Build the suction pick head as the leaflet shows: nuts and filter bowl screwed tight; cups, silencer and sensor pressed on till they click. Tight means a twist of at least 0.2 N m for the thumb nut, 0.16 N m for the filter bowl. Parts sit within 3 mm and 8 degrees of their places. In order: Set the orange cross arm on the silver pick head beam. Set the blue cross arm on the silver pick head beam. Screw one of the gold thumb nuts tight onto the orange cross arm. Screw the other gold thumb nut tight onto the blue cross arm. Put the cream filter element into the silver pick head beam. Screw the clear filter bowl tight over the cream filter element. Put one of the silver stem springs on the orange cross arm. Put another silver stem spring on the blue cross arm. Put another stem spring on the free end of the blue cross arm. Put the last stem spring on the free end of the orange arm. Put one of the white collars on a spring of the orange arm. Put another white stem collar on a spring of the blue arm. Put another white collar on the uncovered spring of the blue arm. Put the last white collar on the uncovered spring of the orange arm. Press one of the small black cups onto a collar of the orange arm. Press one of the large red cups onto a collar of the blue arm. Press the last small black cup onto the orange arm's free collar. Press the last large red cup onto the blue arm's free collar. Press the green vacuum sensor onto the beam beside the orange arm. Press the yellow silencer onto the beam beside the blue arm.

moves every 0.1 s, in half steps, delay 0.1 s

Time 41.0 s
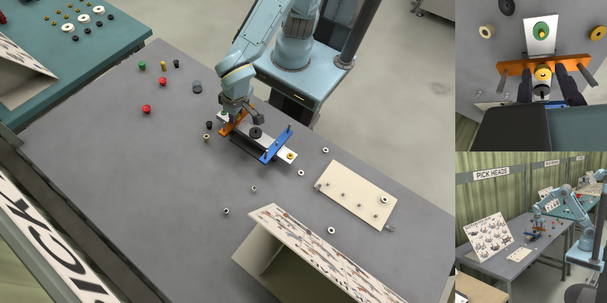C560 R507676376500600500536500593035e548578428

R516500500500390500500
R517500504502390500500
R515500506502390498500
R513500508500392498500
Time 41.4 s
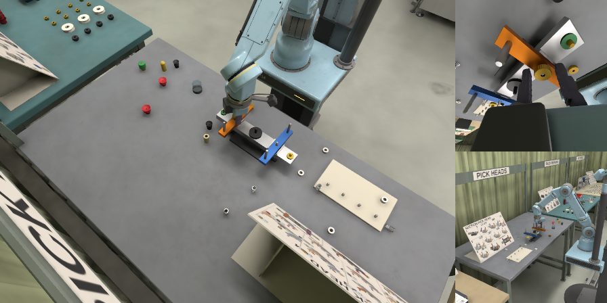C560 R510676377500600500455500589035e543576433

R509500511500390500500
R508500515500388500500
R506500515500392498500
R502500516500392498500
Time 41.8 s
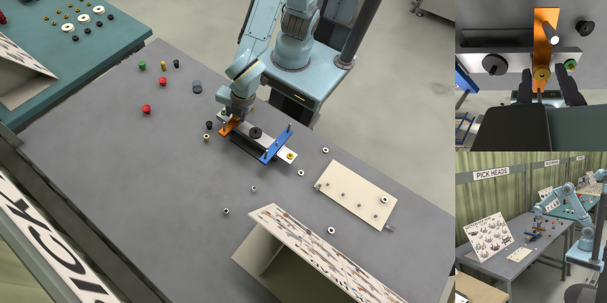C560 R512676379500600500404500526035e539575438

R498500516500390498500
R496500515500390500500
R492500513498390500500
R489500511500392498500
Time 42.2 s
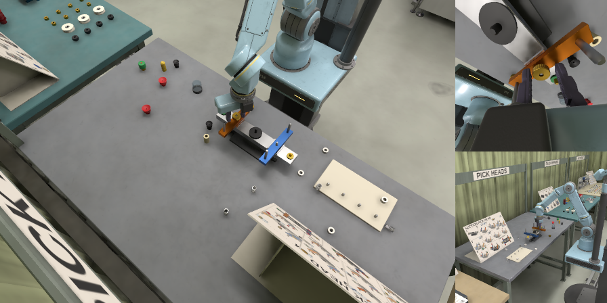C560 R512676382500600500416500446035e534575443

R487500510500394498500
R487500506500396500500
R487500506500394500500
R486502502500396498500
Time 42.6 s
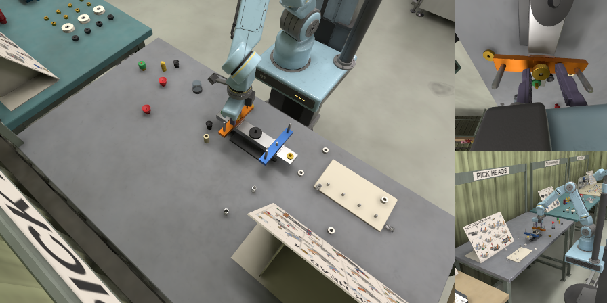C560 R509675384499600500480500402035e527576446

R484502498500398498500
R487500496498408498500
R495500491500426500500
R499500490500448500464
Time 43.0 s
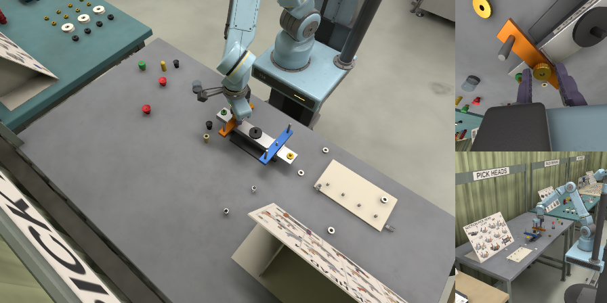C560 R506676384500600500550500414035e521578448

R499500492500474500500
R500500498
hold
hold
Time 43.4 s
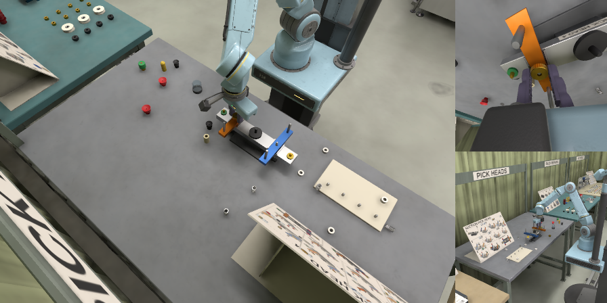C560 R506676383500600500565500424024e520579448

hold
R502500500500506500500
R502500502500524500500
R504500501500548500500
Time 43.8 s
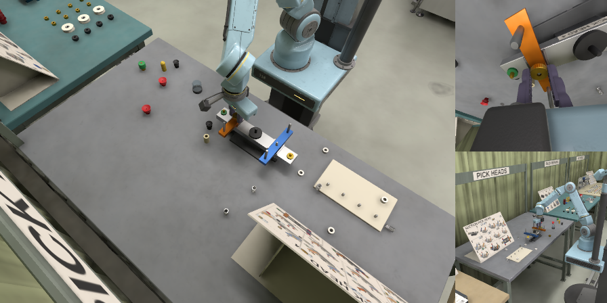C560 R506676383500600500562500421024e520578448

R508500503500572500500
R510500503500588500500
R510500501500598500500
R512500498500604500500
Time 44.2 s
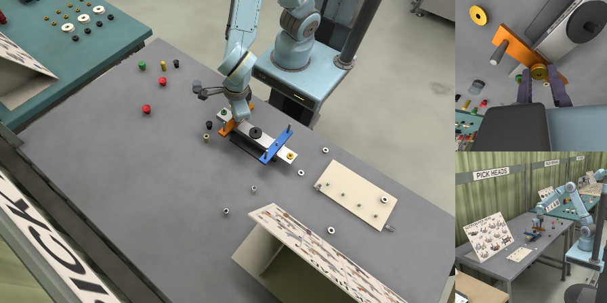C560 R508676383500600500509500400024e526576446

R511500494500604500500
R509500493500604502500
R509500491502604502500
R507500489502604500500
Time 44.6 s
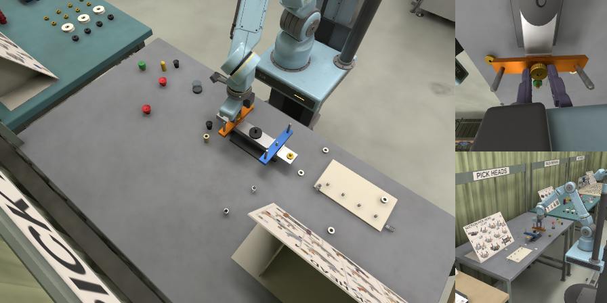C560 R510676383500600500435500424024e533575443

R504500487500604500500
R502500486500604502500
R500500484500604502500
R496500484500604502500
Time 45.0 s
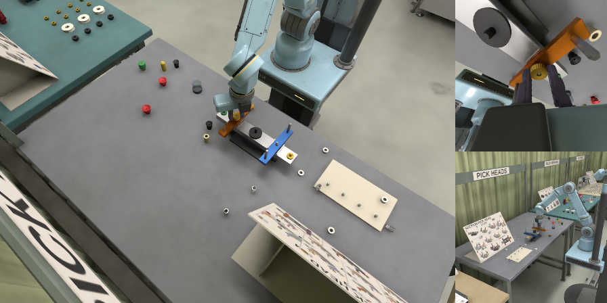C560 R512676381500600500400500492024e538575439

R494500485500606502500
R492500487498604502500
R488500487498606502500
R487500490500604502500
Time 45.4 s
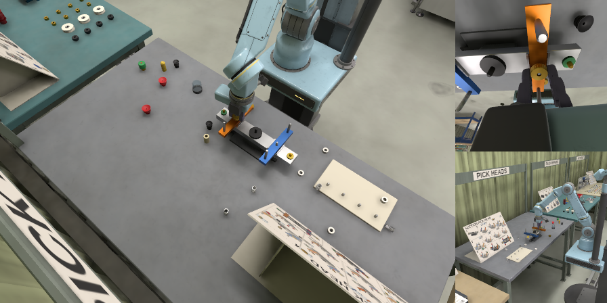C560 R511676379501600500425500566024e542576435

R485500492500606502500
R485500494500606502500
R484500498501604504500
R484500500501604504500
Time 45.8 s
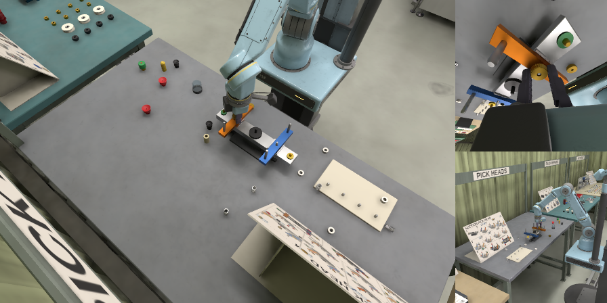C560 R509676377501600500495500600024e547577431

R484500502500604502500
R487500506500604502500
R487500508502604502500
R489500509502606502500
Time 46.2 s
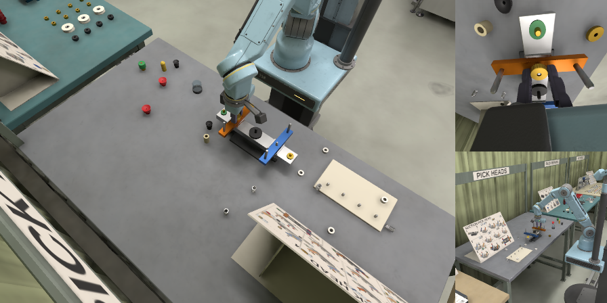C560 R507676378500600500567500574024e551578427

R491500511500606502500
R493498511500606502500
R496498513500606502500
R500498512500606502500
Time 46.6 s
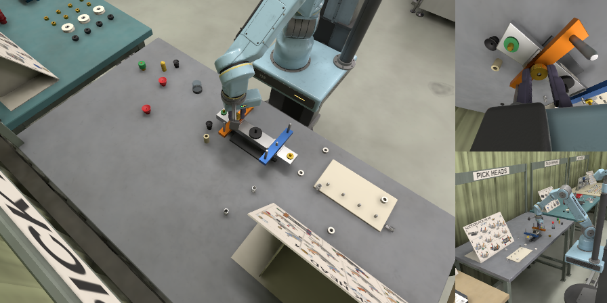C560 R506676380501600500600499504024e557580423

R502498512500606502500
R503498510500604502500
R505498509500600502500
R507498507501588504500e545520472
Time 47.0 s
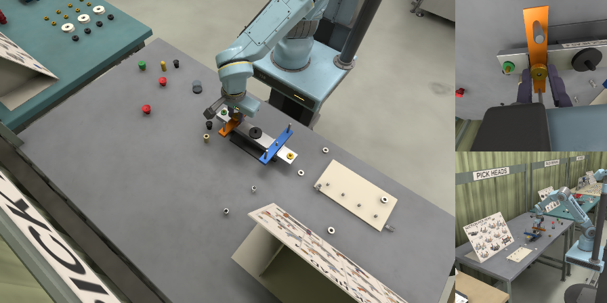C560 R506676382501600500572499431024e565583418

R506498503501570504500e550530465
R504498501500550502500e546534466
R502498500500524502500
hold
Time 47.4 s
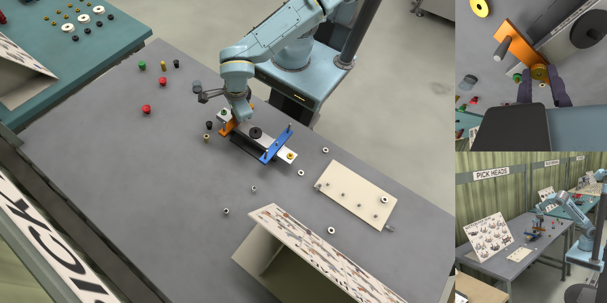C560 R507676383500600500533500406024e574588412

hold
R500498498500498500511
hold
hold
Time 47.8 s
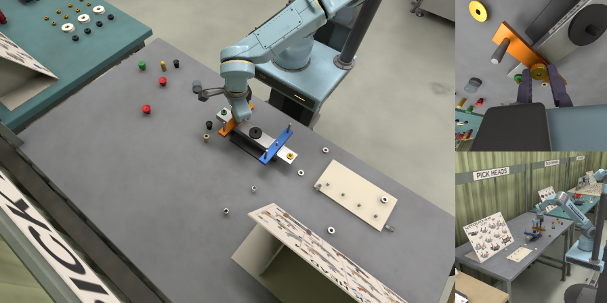C560 R507676383500600499532499405033e574588412

hold
R500500500500492500500
R496500503500474500500
R492500503502450500500
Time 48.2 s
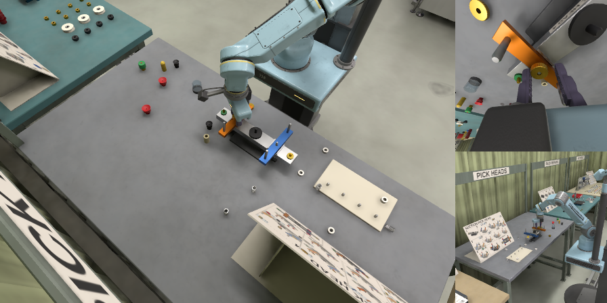C560 R507676383500600500536500407035e573588413

R488500500502424500500
R489500493500408498500
R491500489500396498500
R492500487500392500500
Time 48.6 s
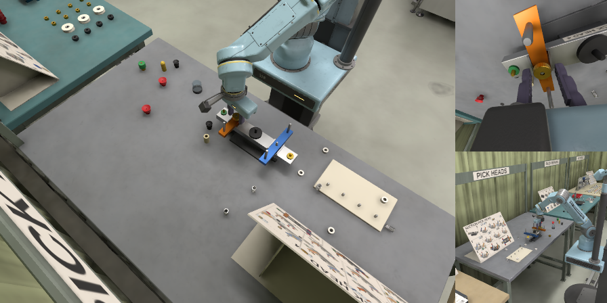C560 R505676383500600500583500444035e564583418

R496500484500392500500
R500500484502390498500
R504500483502392498500
R506500485500392498500
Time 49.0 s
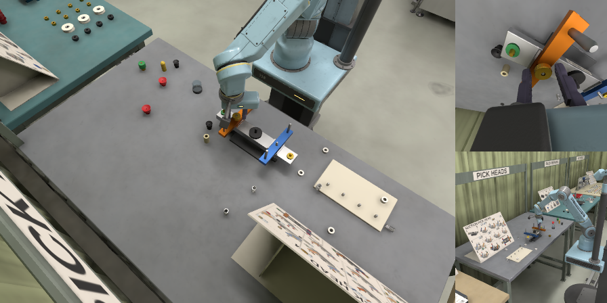C560 R504676379500600500597500523035e556581422

R509500489500390500500
R511500489500392500500
R513500490500390498500
R513502494502392498500
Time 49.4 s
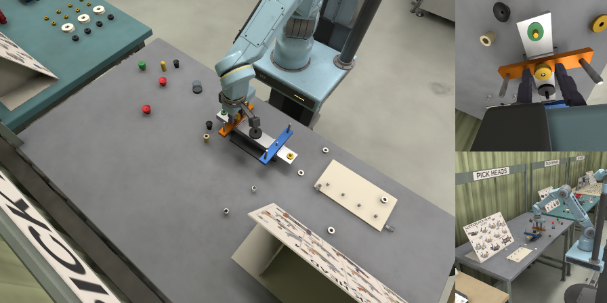C560 R506676376500600500548500588035e550579427

R516500498500392500500
R516500502500392500500
R515500506500390498500
R513500506500392498500
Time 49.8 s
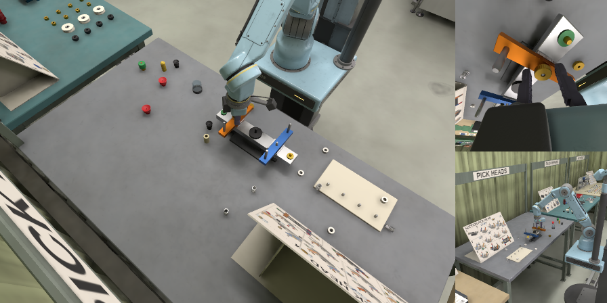C560 R510676376500600500467500594035e546577431

R511500509500392500500
R512500513500392500500
R508500515500392500500
R504500516500390500500
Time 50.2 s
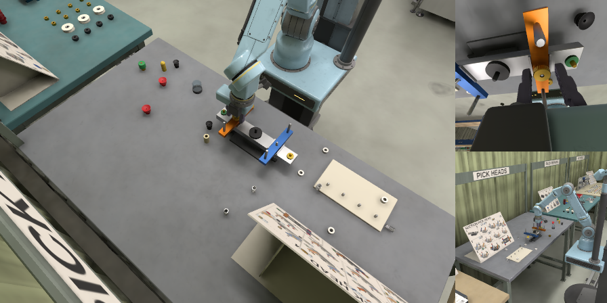C560 R512676379500600500408500540035e541575436

R500500514500392500500
R498500514500390498500
R496498515500390498500
R492500513500392500500
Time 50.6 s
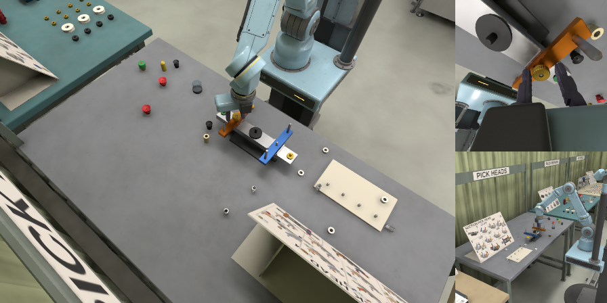C560 R512676382500600500409500459035e536575441

R489502511500394500500
R487502510500396498500
R487500506500396498500
R486500504500396500500
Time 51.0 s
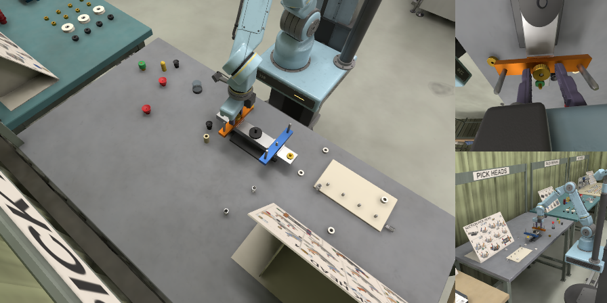C560 R510676384500600500467500406035e530575445

R486500500500400500500e475506509
R486500498500404498500e475508507
R491500493500422498500
R497500490498444500465
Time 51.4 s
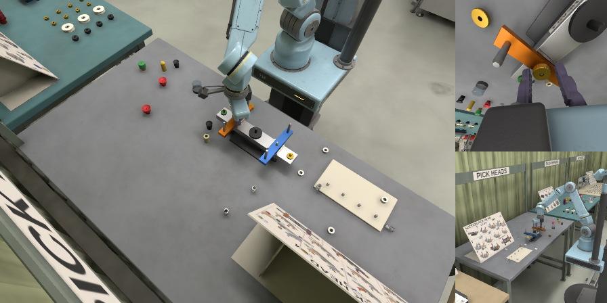C560 R507676384500600500539500408035e524577447

R501500492500470500500
hold
hold
hold
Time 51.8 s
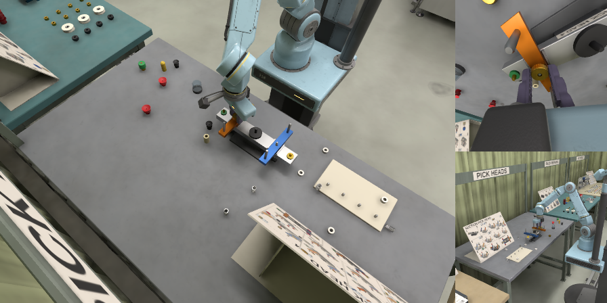C560 R506676383500600500556500417025e523578446

hold
R500500498498504500500
R502500500500520500500
R504500499500542500500
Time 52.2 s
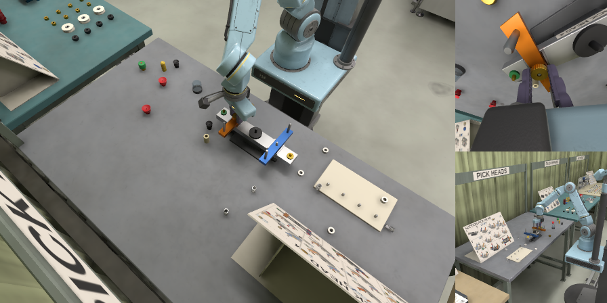C560 R507676383500600500554500416024e524577446

R506500499500568500500
R508500499500588500500
R510500497500600502500
R509500495500608502500
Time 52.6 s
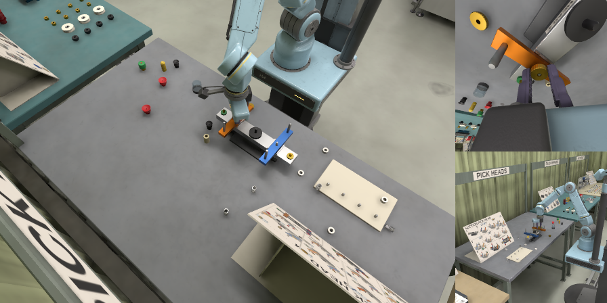C560 R508676384500600500503500400024e529576444

R509500493500608502500
R509500491500606502500
R507500489500608502500
R504500487500608502500
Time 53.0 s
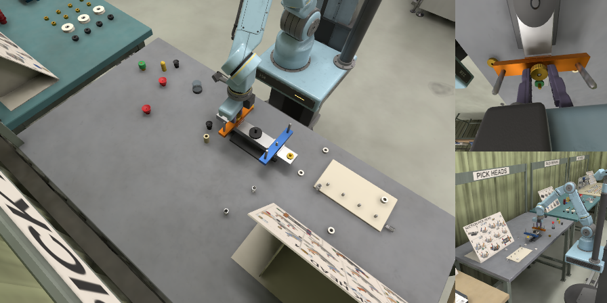C560 R510676383500600500430500428024e535575441

R502500486500608502500
R500500486500610502500
R496500486500608502500
R494500487500606502500
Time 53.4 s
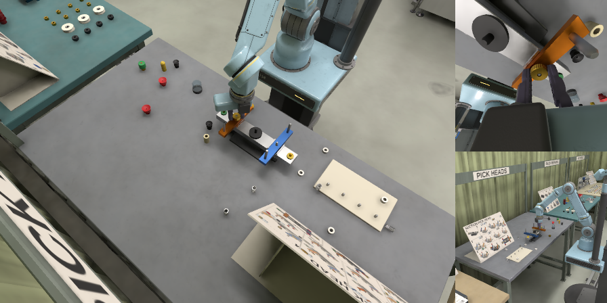C560 R512676381500600500400500501024e540575437

R492500487500610502500
R490500487500608502500
R489500489500608502500
R487500492500608502500
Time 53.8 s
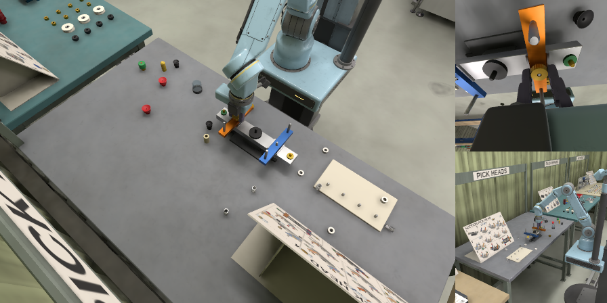C560 R511676378501600500432501573024e544576433

R485500496503606504500
R486500498503608504500
R484500500502610502500
R486500502500608502500
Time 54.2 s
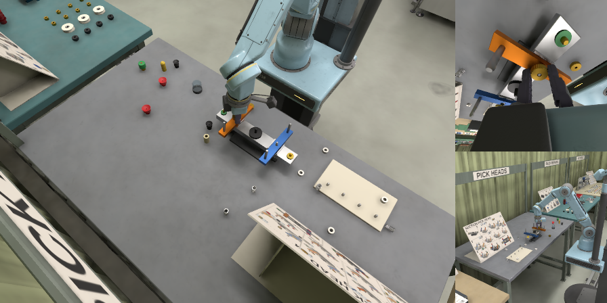C560 R509676377500600500505500600024e549578428

R487500506500608502500
R489498508500606502500
R489498509500608502500
R491498511500608502500
